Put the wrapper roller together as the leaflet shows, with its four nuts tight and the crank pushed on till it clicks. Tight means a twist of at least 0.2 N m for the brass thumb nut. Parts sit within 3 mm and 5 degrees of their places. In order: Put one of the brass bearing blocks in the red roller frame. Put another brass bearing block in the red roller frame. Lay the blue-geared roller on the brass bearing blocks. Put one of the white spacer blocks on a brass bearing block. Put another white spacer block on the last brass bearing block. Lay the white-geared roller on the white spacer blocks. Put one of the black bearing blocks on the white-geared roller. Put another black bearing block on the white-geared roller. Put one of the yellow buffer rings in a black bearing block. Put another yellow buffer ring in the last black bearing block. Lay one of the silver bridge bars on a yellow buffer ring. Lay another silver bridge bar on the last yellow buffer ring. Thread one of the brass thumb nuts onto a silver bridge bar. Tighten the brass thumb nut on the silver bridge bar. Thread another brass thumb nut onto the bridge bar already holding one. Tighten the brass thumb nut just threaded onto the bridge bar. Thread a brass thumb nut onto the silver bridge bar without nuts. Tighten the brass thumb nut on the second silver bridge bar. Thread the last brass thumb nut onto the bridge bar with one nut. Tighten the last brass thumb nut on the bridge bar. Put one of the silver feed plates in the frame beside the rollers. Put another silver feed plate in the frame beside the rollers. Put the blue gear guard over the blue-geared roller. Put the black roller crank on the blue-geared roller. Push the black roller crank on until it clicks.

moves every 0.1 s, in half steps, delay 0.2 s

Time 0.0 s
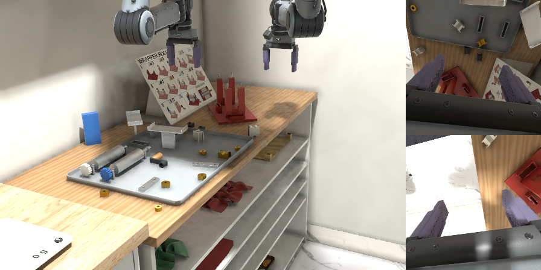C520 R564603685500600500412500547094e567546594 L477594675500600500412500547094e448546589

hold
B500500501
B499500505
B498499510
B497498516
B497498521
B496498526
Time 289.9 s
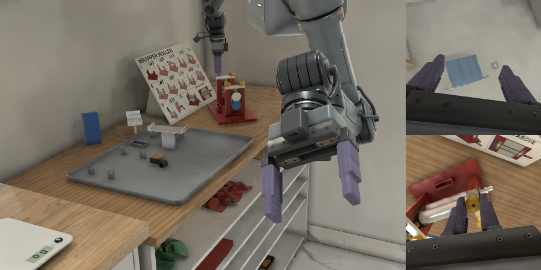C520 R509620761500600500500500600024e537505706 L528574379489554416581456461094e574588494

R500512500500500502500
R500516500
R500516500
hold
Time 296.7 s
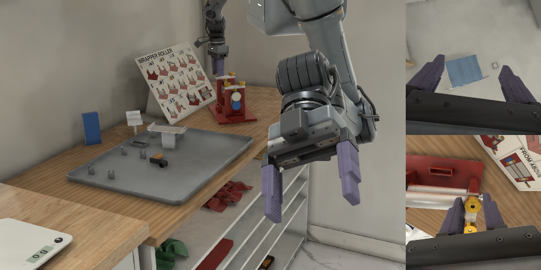C520 R509624761500600500442500581033e534505706 L529574379489554416581456461094e574588494

R500500500500488500500
hold
R500500500500500500467
hold
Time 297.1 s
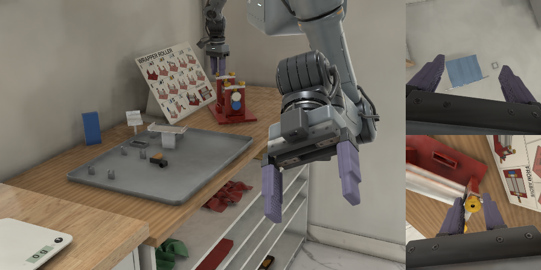C520 R509624761500600500429500570033e534505706 L528574379489554416581456461094e574588494

hold
hold
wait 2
R498500502500504500500
R498500502500528500500
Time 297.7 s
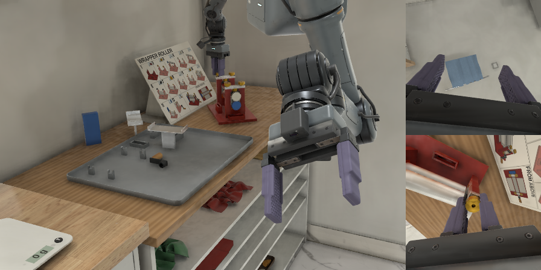C520 R509624761500600500429500570024e534505706 L529574379489554416581456461094e574588494

R498500502500556500500e506508501
R500500502500582500500
R500500502500600500500
R500500502500608500500
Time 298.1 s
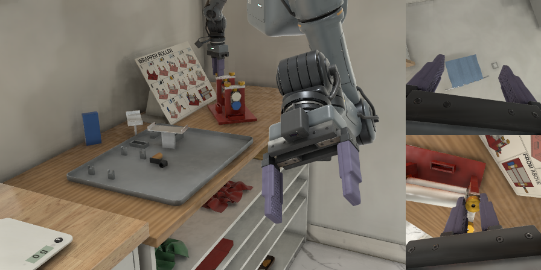C520 R509624761500600500471500596024e535506706 L529574379489554416581456461094e573589494

R498500502500608500500
R498500502500608500500e506512499
R498500502500608500500
R498500500500608500500
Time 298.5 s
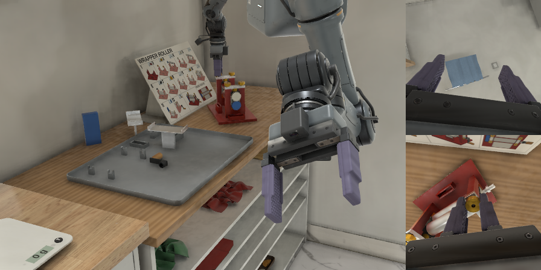C520 R509624761500600500551500586024e536507706 L529573379489554416581456461094e574588494

R498500500500610500500
R498500500498610500500e507516497
R498500500498608500500
R498500500500608500500
